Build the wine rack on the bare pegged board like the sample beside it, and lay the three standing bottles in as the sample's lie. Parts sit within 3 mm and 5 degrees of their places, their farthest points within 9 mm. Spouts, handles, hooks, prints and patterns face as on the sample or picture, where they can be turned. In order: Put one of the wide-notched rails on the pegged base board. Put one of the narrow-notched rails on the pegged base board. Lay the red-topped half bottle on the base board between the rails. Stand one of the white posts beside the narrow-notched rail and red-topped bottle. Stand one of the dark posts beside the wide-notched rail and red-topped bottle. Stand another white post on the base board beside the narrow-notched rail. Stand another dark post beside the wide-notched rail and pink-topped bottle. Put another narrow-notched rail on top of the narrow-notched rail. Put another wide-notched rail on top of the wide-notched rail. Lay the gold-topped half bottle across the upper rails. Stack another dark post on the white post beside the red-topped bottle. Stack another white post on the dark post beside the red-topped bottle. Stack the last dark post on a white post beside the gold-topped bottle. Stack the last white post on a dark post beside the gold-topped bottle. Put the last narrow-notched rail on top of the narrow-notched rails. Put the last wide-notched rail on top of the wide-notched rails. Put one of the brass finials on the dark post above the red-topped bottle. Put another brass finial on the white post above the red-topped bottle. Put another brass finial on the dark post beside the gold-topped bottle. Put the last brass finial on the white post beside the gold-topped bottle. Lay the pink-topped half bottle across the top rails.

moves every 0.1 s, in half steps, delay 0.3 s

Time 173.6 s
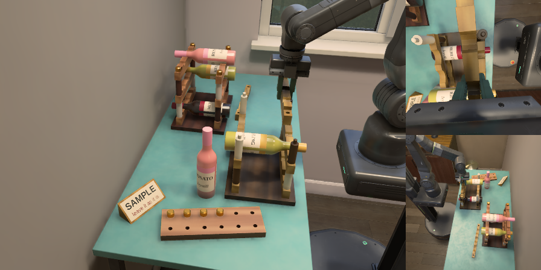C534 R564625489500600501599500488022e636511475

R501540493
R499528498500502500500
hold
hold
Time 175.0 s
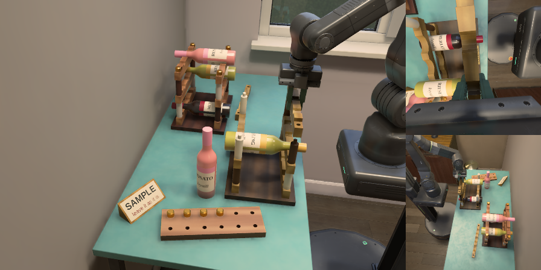C534 R568629479500600501599500487022e639511474

R502518499
R500516500
R500518500
R500520500
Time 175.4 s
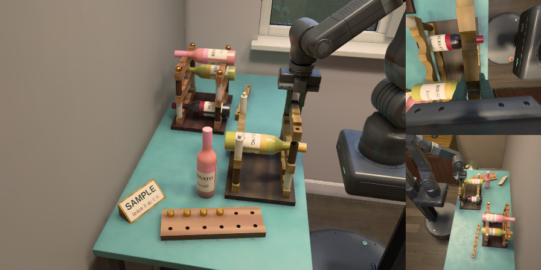C534 R568633479500600501599500487022e636511474

R501518502
R501508502
R503502501
hold
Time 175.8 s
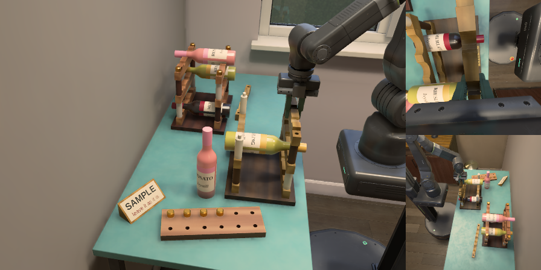C534 R568636479500600501599500487022e632511473

hold
R500510500497500499500
R500518500496500500500
R502520499
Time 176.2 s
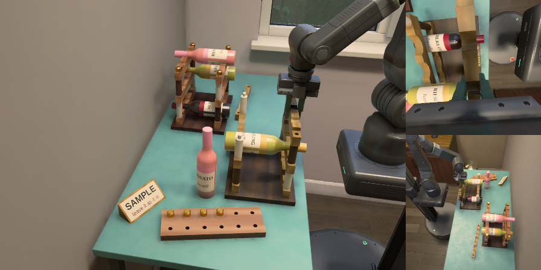C534 R568636479500600501599500487022e632511473

R502516499
R502508499
R502500499
R502498499
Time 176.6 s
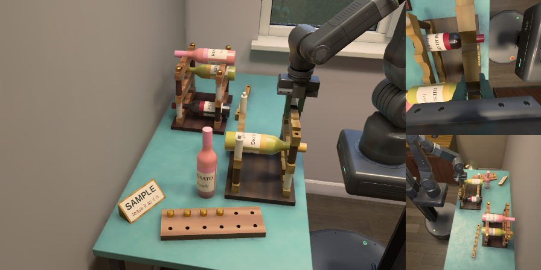C534 R568637479500600499599500487022e631511473

hold
hold
R500500500497500499514
hold
hold
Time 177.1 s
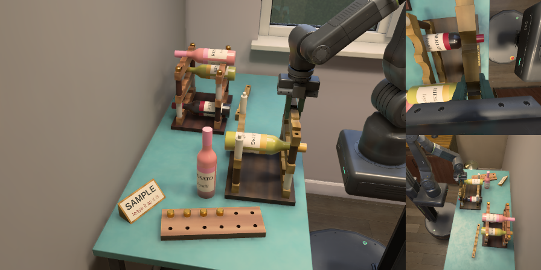C534 R568637479500600499599500487022e632511473

hold
hold
hold
R500488500
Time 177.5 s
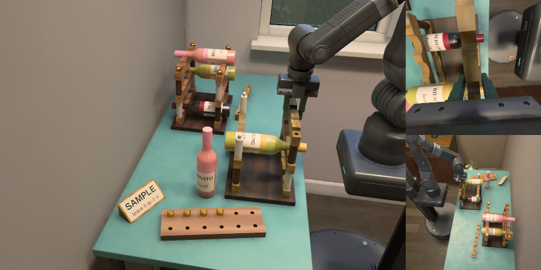C534 R568637479500600499599500487036e632511473

R500468500
R501448502
R502434504
R504440518
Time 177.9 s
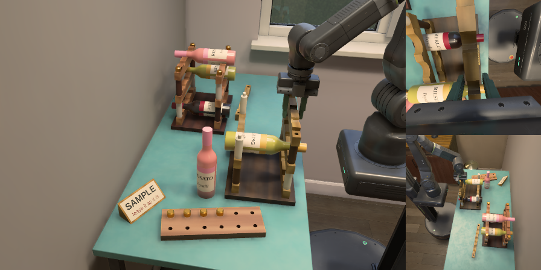C534 R568635479500600498599500487036e632511473

R508458543
R510476566502500499500
R512486583
R512494583503500501500
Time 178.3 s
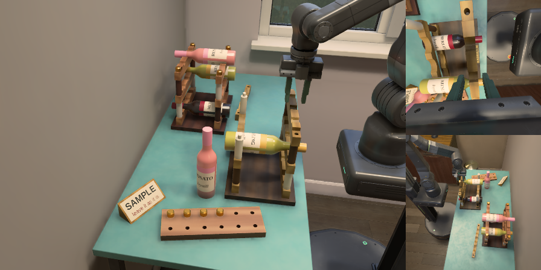C534 R569623482500600498599500487036e643510475

R509504573
R507516552
R504528527
R502526508
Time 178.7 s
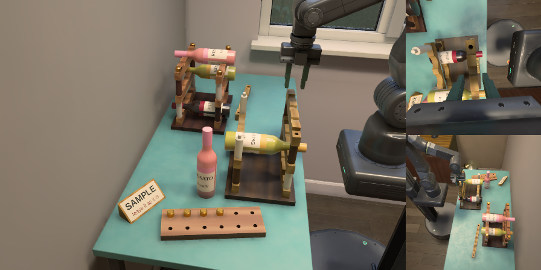C534 R571620498500600499599500487036e645511475

hold
R500502500502500499500
hold
R500500500500500500464
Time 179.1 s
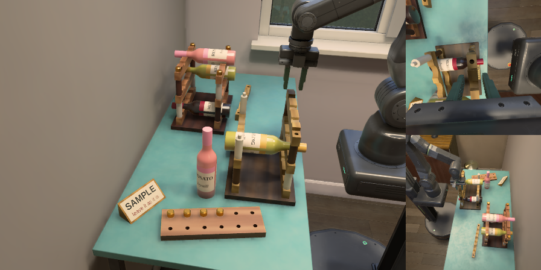C534 R572625504500600499599500487036e640510475

hold
R502500499
hold
hold
hold
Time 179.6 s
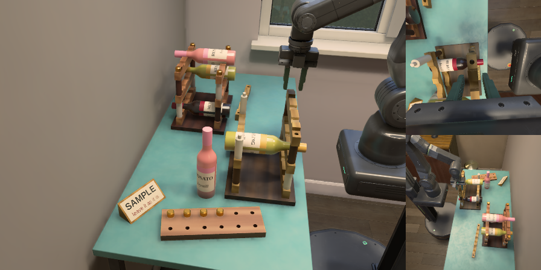C534 R572625504500600500599500487035e640510475

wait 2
R500510500
R500518500
R500522500
R500522500
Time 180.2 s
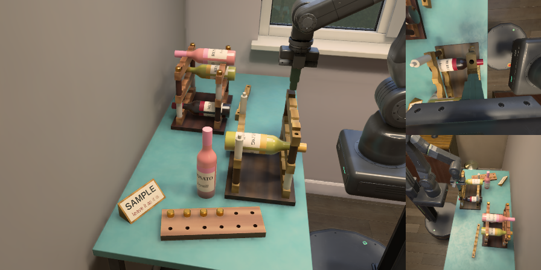C534 R572625504500600500599500487000e640510475

R500524500
R500532500
hold
hold
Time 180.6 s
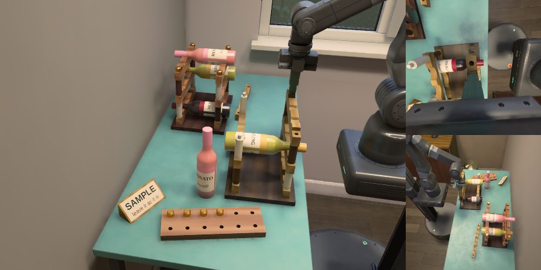C534 R572627504500600500599500487000e638510476

R500518500
R500504500
R500502500
hold
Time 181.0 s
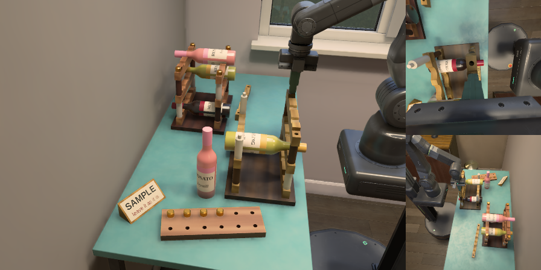C534 R572627504500600500599500487000e637510476

hold
R499480498
R499460494
R498460472
R494472447
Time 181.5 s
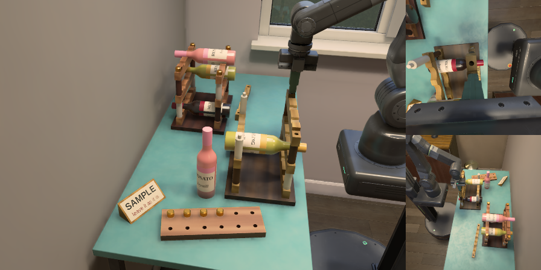C534 R572627504500600500599500487000e638511476

R489486423
R486494407
R486498398500500500500
R487500395
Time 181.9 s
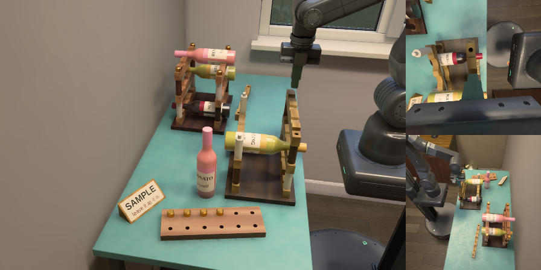C534 R571620496500600500599500487000e645511475

R487500395
R486500398
R487504409
R489512423
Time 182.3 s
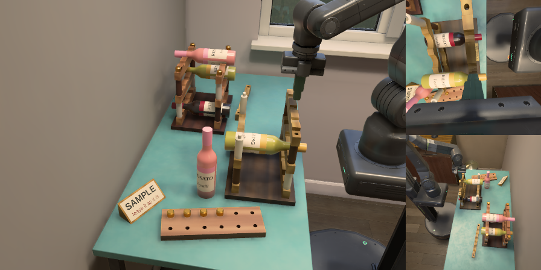C534 R568619474500600501599500487000e646511476

R492524453
R497532479
R500524496
hold
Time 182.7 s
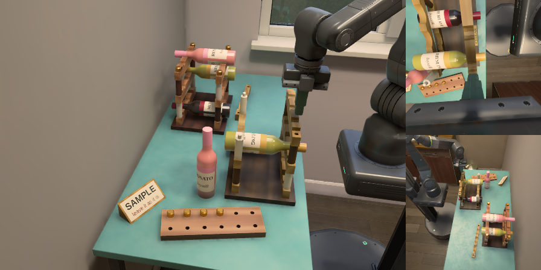C534 R565621456500600501599500487000e641510474

hold
hold
R500510500
R500518500
R500522500
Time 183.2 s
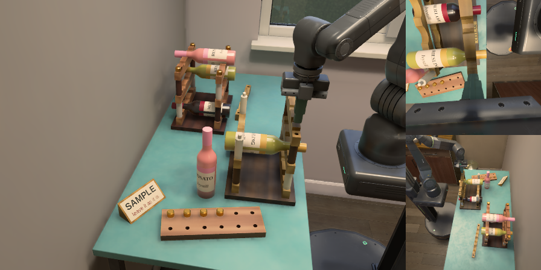C534 R565625454500600500599500487000e637511472

R501522502
R501526502
R501532502
R501534502
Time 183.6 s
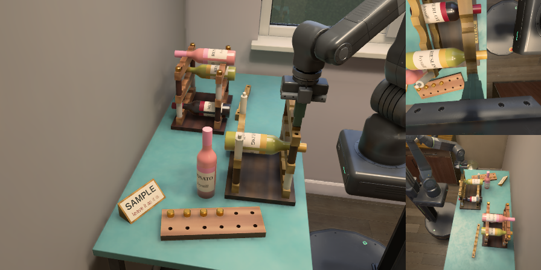C534 R565627454500600500599500487000e635511471

R501532502
R501518502
R501506502
R499502503
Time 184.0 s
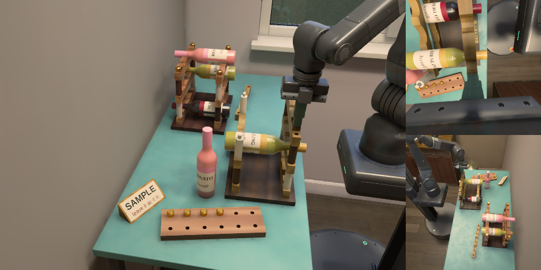C534 R565627454499600500599501487000e635511471

hold
hold
hold
R500478500
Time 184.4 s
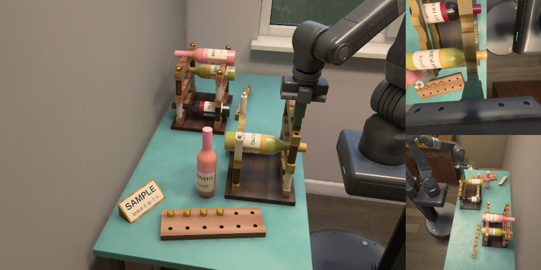C534 R565627454500600500599500487000e635511472

R499450503
R500422513
R499412530501500502536
R496432555
R493464581502502504500
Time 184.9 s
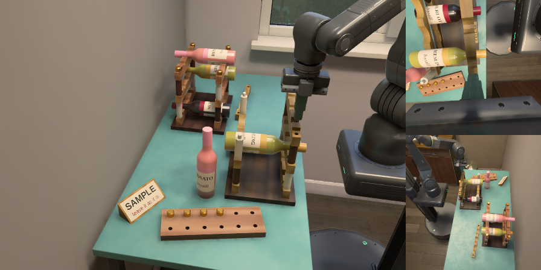C534 R565620455500600500599500487000e639511473

R492498597502502504500
R493522604502502504500
R491536605503502505500
R491540605503502505500
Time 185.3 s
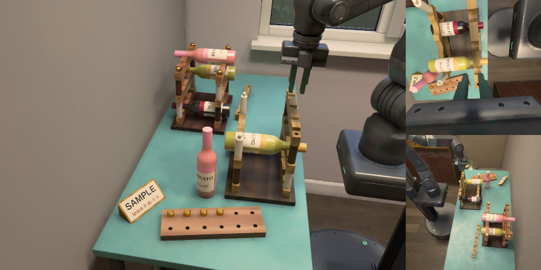C534 R564608468498600500599503486030e648511477

R491540605503502505500
R491542605503504505500
R491542605503504505500
R491540605503502505500
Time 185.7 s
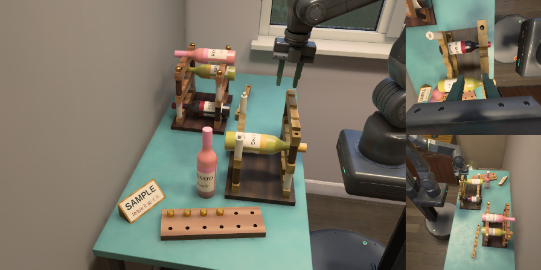C534 R562615490494600501599506485036e645511475

R491540605503502505500
R491540605503502505500
R491540605503502505500
R491540605503502505500
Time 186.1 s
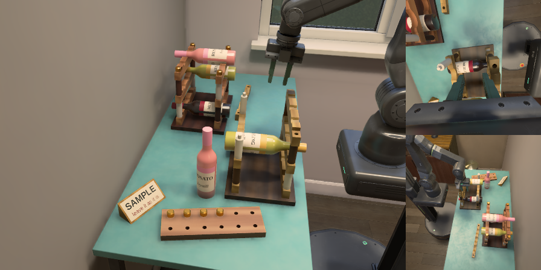C534 R560624513491600501598510483036e634511477

R493540604503502505500
R493540604
R490540603502504504500
R490540603503504505500
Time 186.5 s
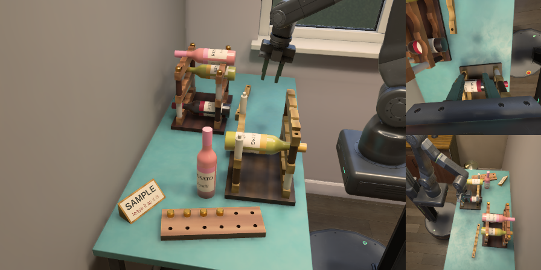C534 R558632535487599502597513481036e620513486

R492538602503502505500
R494538601503502505500
R492538602503502505500
R492538602503504505500
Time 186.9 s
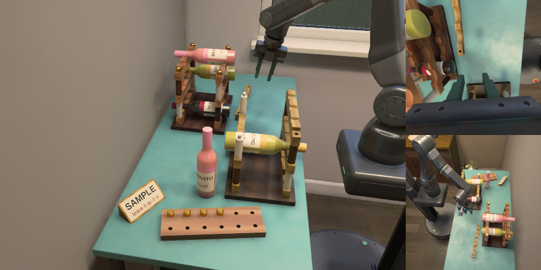C534 R556640557484599503596516479036e609519500

R494536601503504505500
R493536599503502505500
R492542597503502505500
R494550592
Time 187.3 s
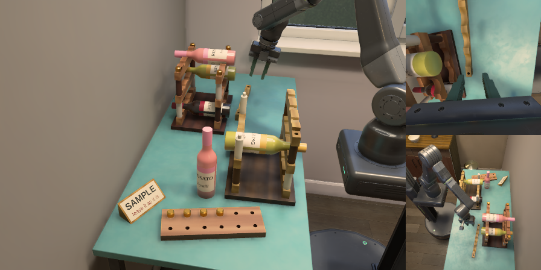C534 R553649580480598504595520478036e601527516

R497566571502502504500
R496580546
R495572522
R496552506
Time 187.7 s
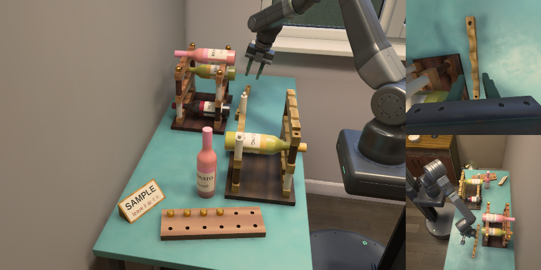C534 R552659600478597505595523477036e596539532

R499526498
hold
hold
hold
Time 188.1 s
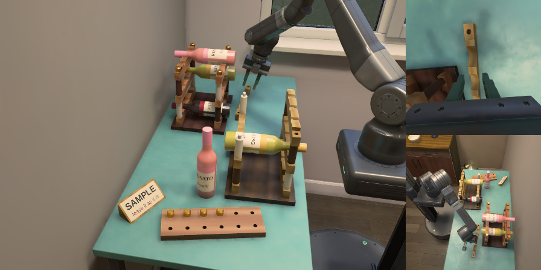C534 R551673605477597505594524476036e591550541

hold
hold
R502496495
hold
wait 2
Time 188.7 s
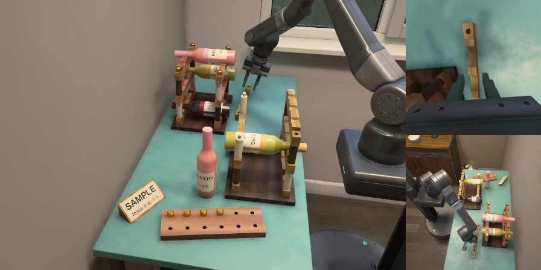C534 R551673605477597506594524476036e591550541

R496516500
R492536502
R490548503
R490548503
R489544501503502501500
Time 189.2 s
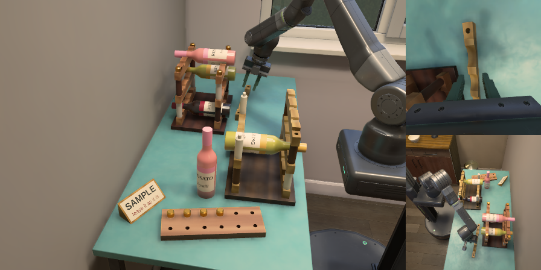C534 R550674605477597506594524476036e590551541

R491536500
R495520498
hold
hold
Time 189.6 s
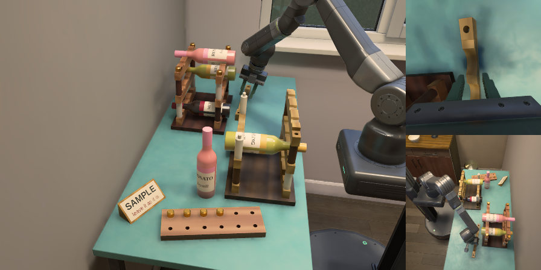C534 R548685606477597506594524476036e586558545

R502498499500500500464
R502498499
hold
hold
R501496497
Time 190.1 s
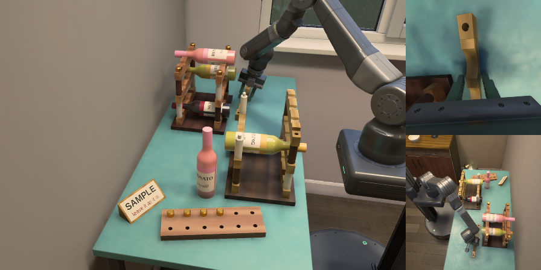C534 R547688606477597507594524476036e585560546

R503472496
R505446496
R509416491
R512398488
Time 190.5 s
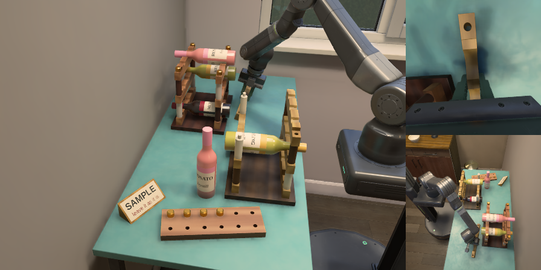C534 R547688606477597507594524476021e585560546

R514388487
R514388487
R514390487
R514390487
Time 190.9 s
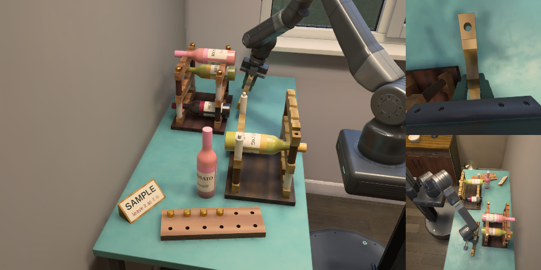C534 R548672604476597507594525476021e590549540

R511390481
R509392473
R503404452499498498500
R496420428498496496500
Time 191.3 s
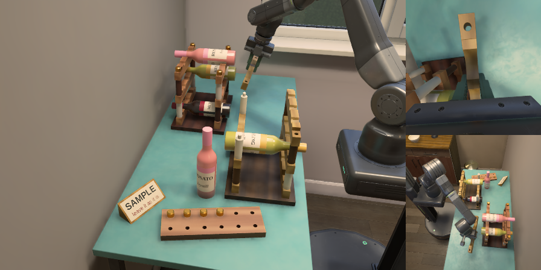C534 R551648602477597507594524476021e598536530

R488446408497496495500
R483468397498498492500
R481482392498498492500
R480488390497496495500
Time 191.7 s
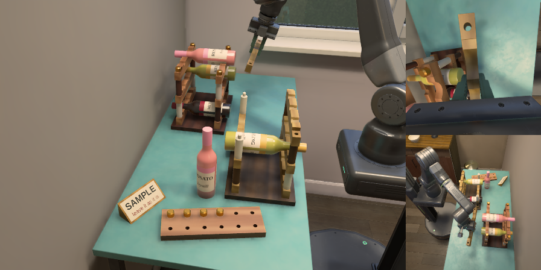C534 R552628592478597506595523477021e605526517

R480492390497496495500
R480492390496496493500
R480490390498496492500
R480490390499496494500
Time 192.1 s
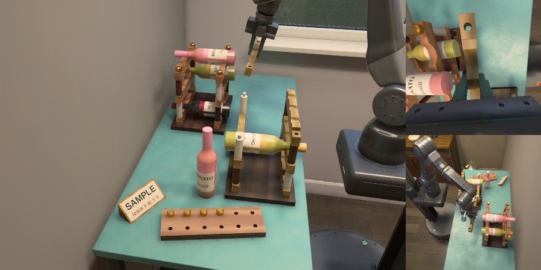C534 R548623570483598505596518479021e608520503

R480492390497496495500
R480492390496496493500
R479490392496496493500
R481492392496498493500
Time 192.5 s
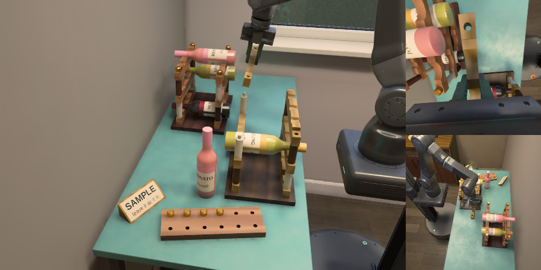C534 R543622546488599504597513481021e611516492

R478492391497498495500
R478490391497496495500
R479490392496496493500
R481494398496496493500
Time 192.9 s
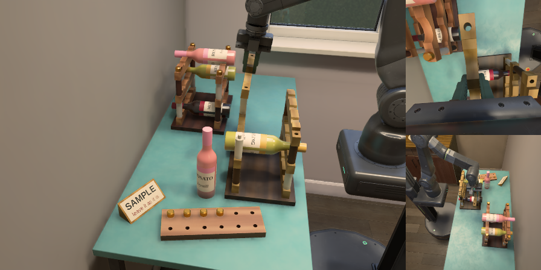C534 R538620523493600502598507483021e613515484

R486512420
R490528447498498496500
R495540476
R498542492
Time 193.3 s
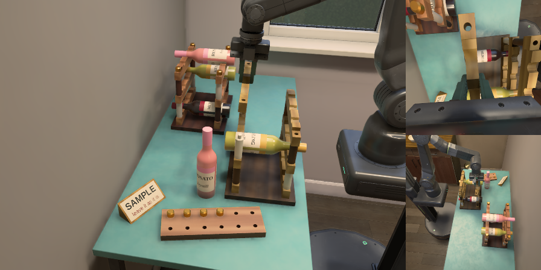C534 R534619500498600501599502486021e613515477

R503528501
hold
R503498501
hold
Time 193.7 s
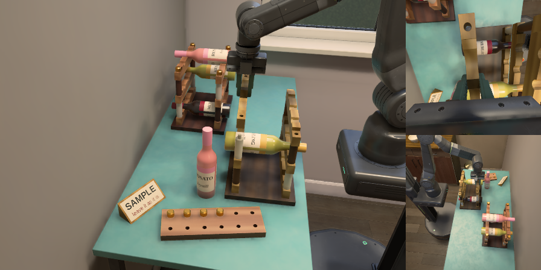C534 R532627493500600501599500487021e607516475

hold
hold
hold
R503500501
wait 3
R501510502
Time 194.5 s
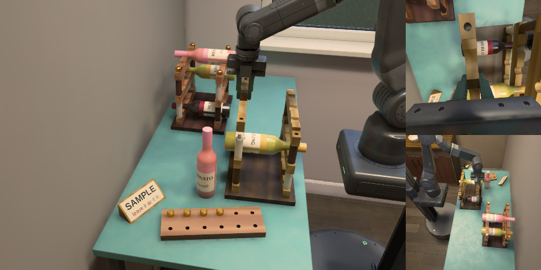C534 R532628493500600501599500487021e607516475

R501522502
R500524500
R502520499
R502520499
R502522499
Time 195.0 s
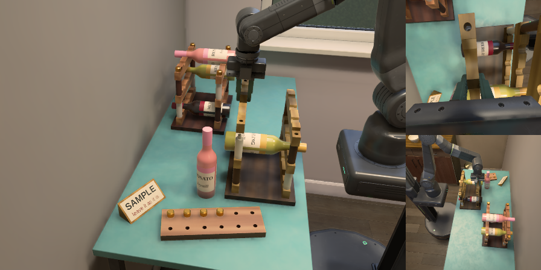C534 R532630493500600501599500487021e605517475

R503524501
R503524501
R503516501
hold
